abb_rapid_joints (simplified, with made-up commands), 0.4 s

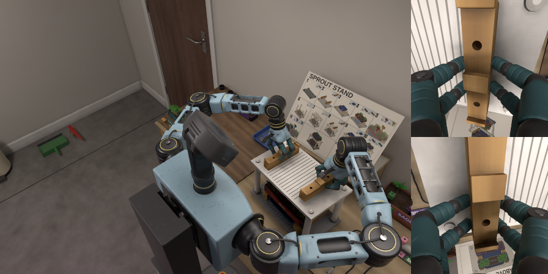R joints 92 44 -83 97 99 -88 -31, 493 -135 275, 0 21 -98, 10 97 21, 23, tips 18 -16 128, 19 23 131, -19 24 131, -19 -16 129. L joints 89 36 -81 99 98 -87 -33, 471 70 271, -2 -24 -97, 9 97 -24, 24, tips 19 20 130, 19 -20 130, -19 -21 130, -19 19 130. Torso joints 708. Base. Camera -231 -492 1254, 38 61 -70, 79 -61 -10
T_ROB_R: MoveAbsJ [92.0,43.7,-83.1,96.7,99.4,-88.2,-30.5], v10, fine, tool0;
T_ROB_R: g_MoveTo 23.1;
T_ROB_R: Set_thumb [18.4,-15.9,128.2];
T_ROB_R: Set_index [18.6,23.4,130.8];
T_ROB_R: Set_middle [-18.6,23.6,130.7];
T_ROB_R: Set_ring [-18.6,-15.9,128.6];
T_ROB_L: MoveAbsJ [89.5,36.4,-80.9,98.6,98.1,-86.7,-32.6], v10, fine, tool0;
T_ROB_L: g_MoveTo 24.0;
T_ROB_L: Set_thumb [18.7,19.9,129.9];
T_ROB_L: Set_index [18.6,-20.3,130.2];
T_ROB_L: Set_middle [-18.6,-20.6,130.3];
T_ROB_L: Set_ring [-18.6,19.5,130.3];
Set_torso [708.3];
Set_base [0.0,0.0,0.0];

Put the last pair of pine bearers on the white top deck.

T_ROB_R: MoveAbsJ [90.5,44.0,-83.7,97.2,98.2,-86.8,-30.7], v40, fine, tool0;
T_ROB_R: g_MoveTo 8.4;
T_ROB_R: Set_thumb [18.4,8.1,115.2];
T_ROB_R: Set_index [18.6,-19.4,105.8];
T_ROB_R: Set_middle [-18.6,-18.5,106.7];
T_ROB_R: Set_ring [-18.6,21.1,103.6];
T_ROB_L: MoveAbsJ [89.2,36.4,-81.0,98.6,97.9,-86.4,-32.7], v10, fine, tool0;
T_ROB_L: g_MoveTo 9.3;
T_ROB_L: Set_thumb [18.9,-7.1,117.8];
T_ROB_L: Set_index [17.6,19.9,106.1];
T_ROB_L: Set_middle [-19.6,20.6,104.2];
T_ROB_L: Set_ring [-18.6,-23.4,98.4];
Set_base [-0.1,0.1,0.0];
